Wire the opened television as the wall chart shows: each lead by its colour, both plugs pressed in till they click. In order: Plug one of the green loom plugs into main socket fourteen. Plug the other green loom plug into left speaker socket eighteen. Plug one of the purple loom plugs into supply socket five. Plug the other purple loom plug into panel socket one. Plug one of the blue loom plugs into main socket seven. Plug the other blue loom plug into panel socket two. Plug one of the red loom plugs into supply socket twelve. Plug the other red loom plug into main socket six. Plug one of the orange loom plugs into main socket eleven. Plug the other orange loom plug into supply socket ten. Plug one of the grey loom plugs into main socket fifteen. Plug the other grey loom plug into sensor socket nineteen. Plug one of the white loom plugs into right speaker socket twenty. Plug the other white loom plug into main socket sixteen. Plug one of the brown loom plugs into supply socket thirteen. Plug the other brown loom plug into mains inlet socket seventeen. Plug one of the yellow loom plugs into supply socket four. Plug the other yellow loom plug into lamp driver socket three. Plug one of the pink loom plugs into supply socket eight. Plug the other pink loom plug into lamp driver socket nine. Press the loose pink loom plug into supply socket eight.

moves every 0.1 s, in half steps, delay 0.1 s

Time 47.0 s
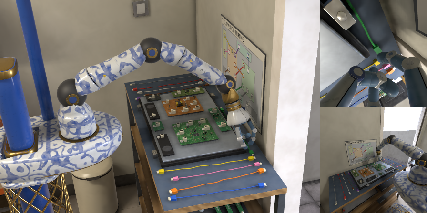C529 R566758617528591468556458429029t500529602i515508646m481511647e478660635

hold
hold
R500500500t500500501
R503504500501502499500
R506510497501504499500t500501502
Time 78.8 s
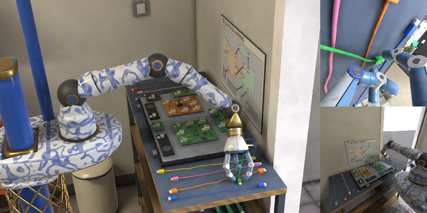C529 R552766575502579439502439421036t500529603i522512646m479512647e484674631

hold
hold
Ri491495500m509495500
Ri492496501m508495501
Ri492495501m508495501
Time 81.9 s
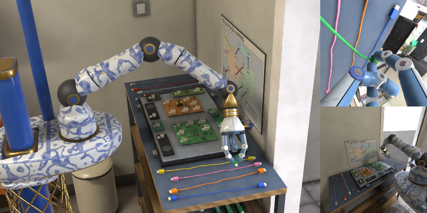C529 R549746581503581441502441419019t500528602i512502649m489503648e478659635

R473412541504500501500
R472402545507500501500e452428505
R468392550507502501500e448428501
R467388551506502503500
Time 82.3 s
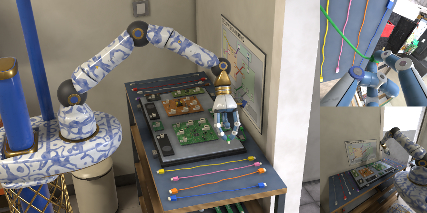C529 R543726590503583445502445417019t500529602i512502649m489503648e469644637

R467386554506502503500
R467384554507502501500
R465386552507502501500
R465386552507500504500
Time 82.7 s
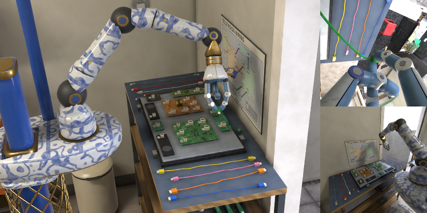C529 R535701602503586449502449414019t500529602i512502649m489503648e456630638

R462394547507496504500
R456404539509492502500
R449414529510488504500
R444422522510482507500
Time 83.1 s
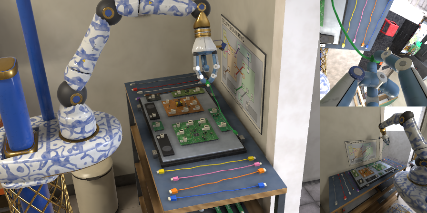C529 R525676613505589456509455411019t500529602i512502649m489503648e440619636

R441436511510474507500
R435448503512468505500
R433458493512464505500
R437468489512458508500
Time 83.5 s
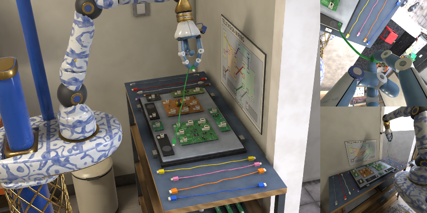C529 R513665614511592463528462412019t500529602i512502649m489503648e428613631

R441480481512450511500
R445488474512446511500
R452494472512444511500
R461498472512442511500
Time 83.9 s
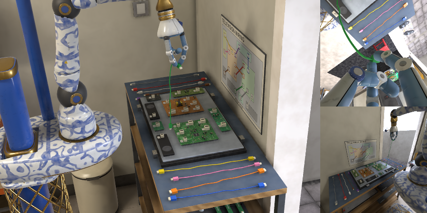C529 R499661610517596478566473430019t500529602i512502649m489503648e408608619

R471500473510440512500
R479498475508440512500
R491498478506440514500
R499500480505440515500
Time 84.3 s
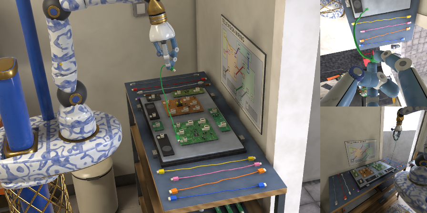C529 R494661605516598491590482462019t500529602i512502649m489503648e403608617

R503500481502440515500
R505500480501440514500
R506500481499442516500
R508500483498440514500
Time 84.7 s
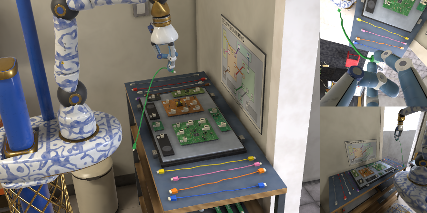C529 R495661601507600498600493506019t500529602i512502649m489503648e410609619

R509500484496440513500
R509500484493440513500
R511502485492442514500
R515506487491442513500
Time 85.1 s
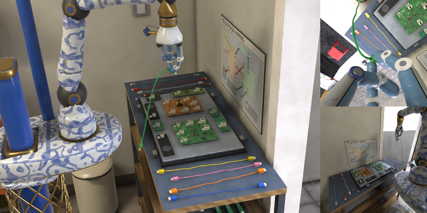C529 R497662597497600494584505555019t500529602i512502649m489503648e421610621

R519510485491440510500
R521514486489440509500
R525520488488440508500
R528524490486440506500
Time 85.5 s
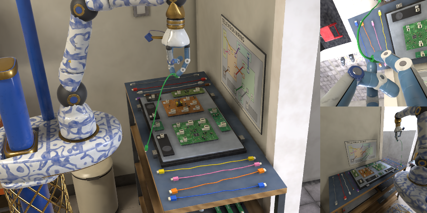C529 R501664594495599486554515583019t500529602i512502649m489503648e425612622

R529528492486444506500
R529528492487448505500
R529530492489452503500
R528528493489458503500
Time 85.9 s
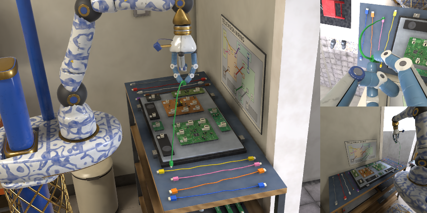C529 R508671591499597475515525596019t500528602i512502649m489503648e429613623

R525528496490466502500
R522526496492470500500
R517520496493476499500
R513516498494482500500
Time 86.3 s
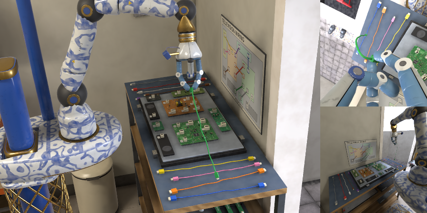C529 R514677590505595468488532594019t500529602i512502649m489503648e430613624

R510512501497486500500
R507506498499492499500
R501502499499498499500
hold
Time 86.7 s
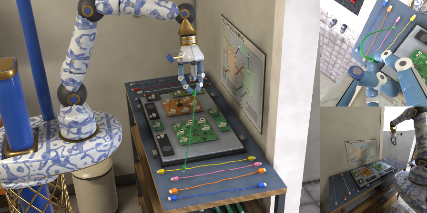C529 R515679590507594467482534592019t500529602i512502649m489503648e431613624

hold
hold
hold
hold
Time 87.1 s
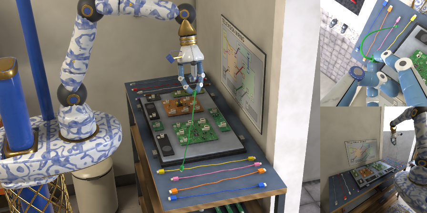C529 R515679590507594467482534592019t500529602i512502649m489503648e431613624

R500502506
R500508511
R501516523
R500522535497498500500
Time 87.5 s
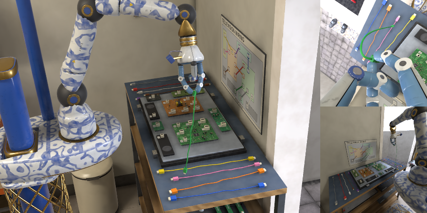C529 R515680592507594467482534592019t500529602i512502649m489503648e430613625

R498530552496500499500
R496536570494500497500
R495540582490500499500
R494542592486500498500e502506540
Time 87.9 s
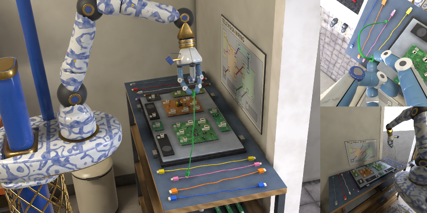C529 R514689607508592462482539590019t500529602i512502649m489503648e430613629

R493544602481500497500
R491548608480500495500
R490554605479500497500
R490560605479500497500
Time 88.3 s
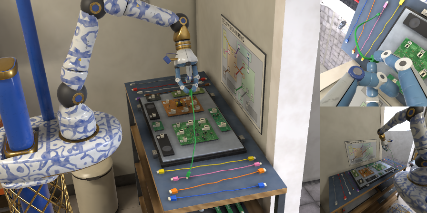C529 R512698627511586450483551584019t500529602i512502649m489503648e431615638

R492570601477500495500
R490576594477500495500
R492582585480498495500
R493584575483498495500
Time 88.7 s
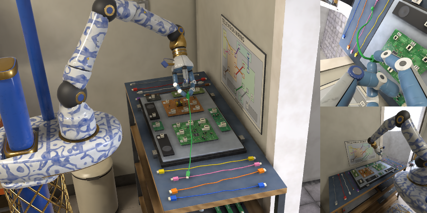C529 R510716650514574434485567573018t500528602i512502649m489503648e439628659

R494584563487500496500e520566576
R495578550491500498500
R496570537496500499500
R497562527497498500500
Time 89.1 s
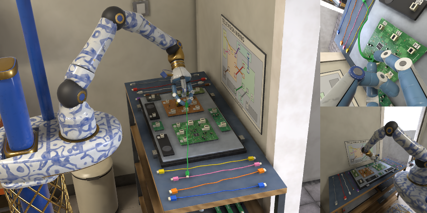C529 R509732661514568428487573567019t500529602i512502649m489503648e443639671

R499550518
R499536513
R499522507
R499514504
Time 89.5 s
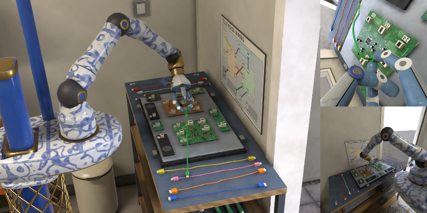C529 R508742665515567428486574566019t500529602i512502649m489503648e446647677

hold
hold
hold
hold
R490502499499500499500
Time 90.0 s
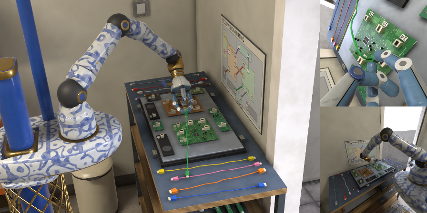C529 R508743665515568428486574566019t500529602i512502649m489503648e446648677

R479504497
R464506497496500499500
R455510496494500500500
R462514495494500500500
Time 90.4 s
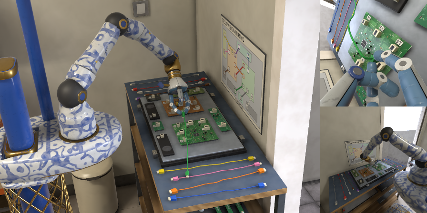C529 R504744664516566427487575565019t500529602i512502649m489503648e444647678

R477514493
R491512495
R500510497
hold
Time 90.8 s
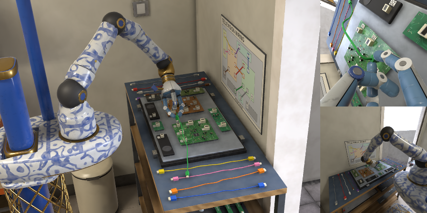C529 R498747663516564425487577563018t500528602i512502649m489503648e441647680

hold
hold
R503502497
R506504497
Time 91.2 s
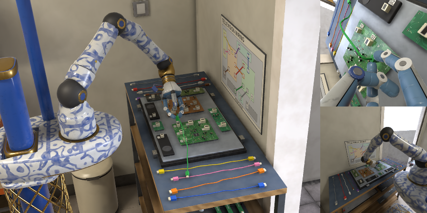C529 R498748663516564425487576563019t500529602i512502649m489503648e442648680

R506504497499500499500
R503504497
R503506497
R503506497
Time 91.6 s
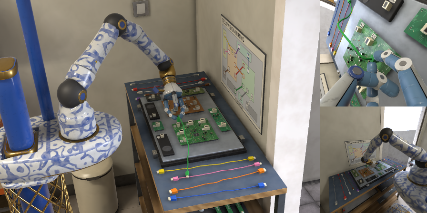C529 R499749662516564425487577563019t500529602i512501648m489502648e443649680

R501506499
hold
R501506499
R501506499
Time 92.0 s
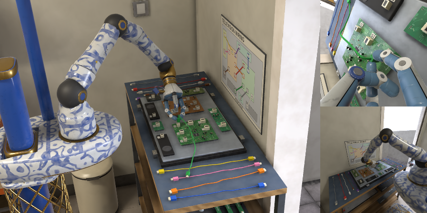C529 R499750662516564425487577563018t500529602i512500648m490501648e443649680

hold
hold
R500502497509500502500
R500502497519500503500
